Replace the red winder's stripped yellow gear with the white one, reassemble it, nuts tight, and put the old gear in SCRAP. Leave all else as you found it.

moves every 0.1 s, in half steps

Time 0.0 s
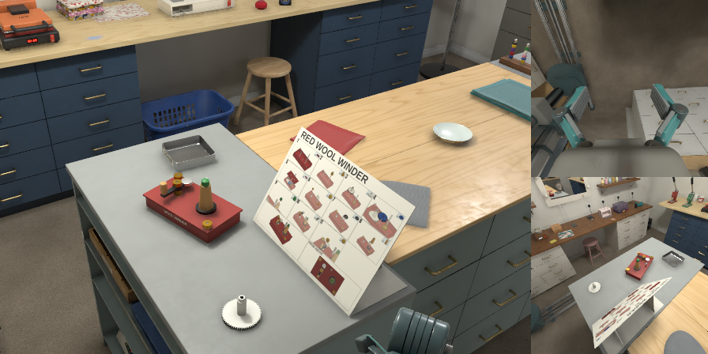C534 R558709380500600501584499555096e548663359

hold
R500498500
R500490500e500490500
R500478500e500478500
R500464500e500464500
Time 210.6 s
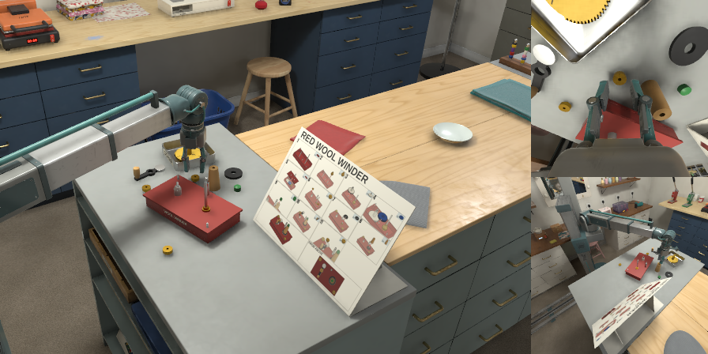C534 R452736610500600500600500493035e436680591

R500542500
R500528500
R500516500
R500510500
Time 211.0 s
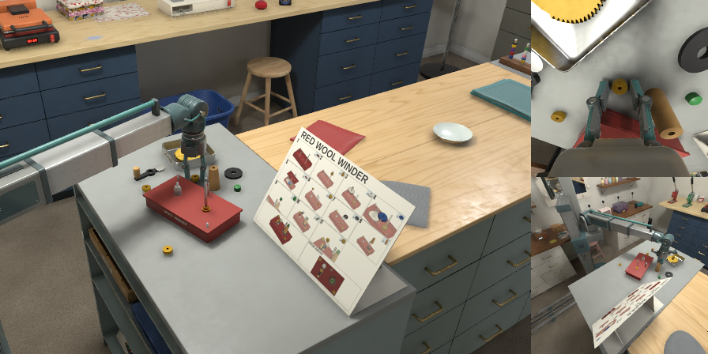C534 R452742610500600500600500493035e436685591

R500506500
hold
R500502500500500500480
hold
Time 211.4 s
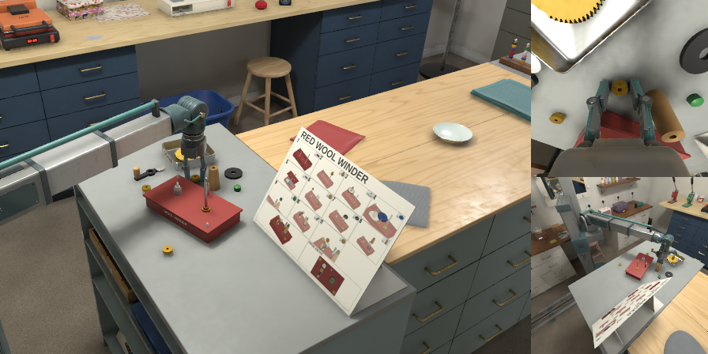C534 R452743610500600500600500493035e436686591

hold
hold
hold
hold
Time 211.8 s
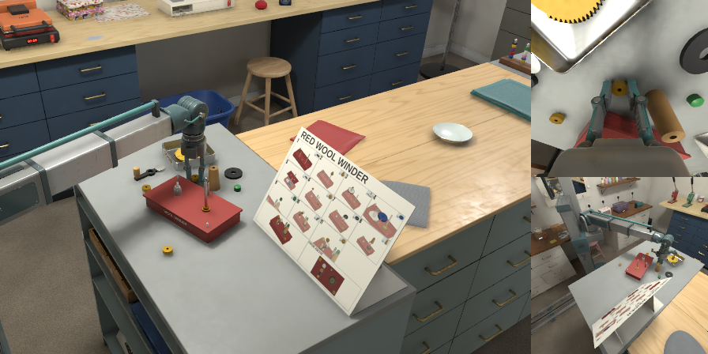C534 R452743610500600500600500493024e436686591

hold
hold
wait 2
R500488500
R500472500500496500500
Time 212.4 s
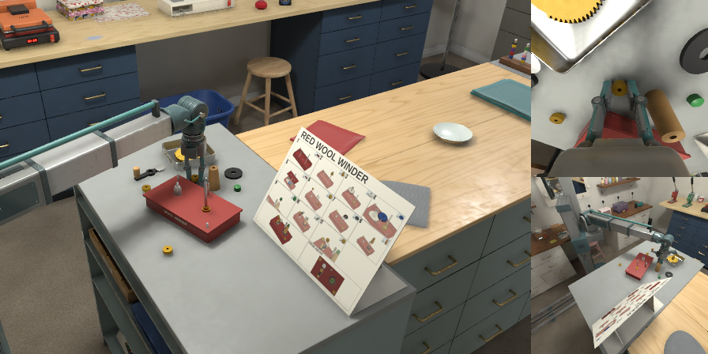C534 R452743610500600500600500493024e436686591

R496452495500480500500
R493438490500460500500
R487434481500430500500
R483440473500404500500
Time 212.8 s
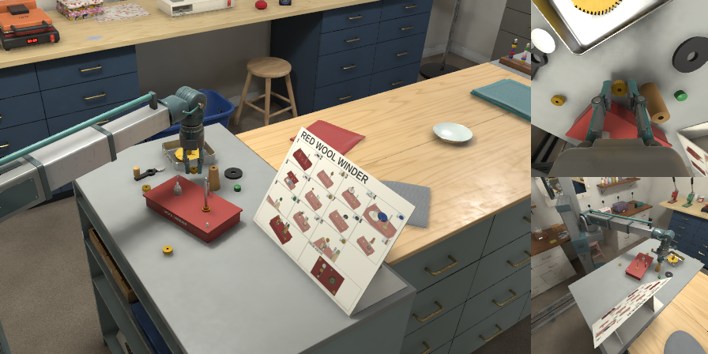C534 R451734608500600500599500513024e434678590

R481452469500386500500
R478464466500380500500
R478474469500378500500
R478478469500378500500
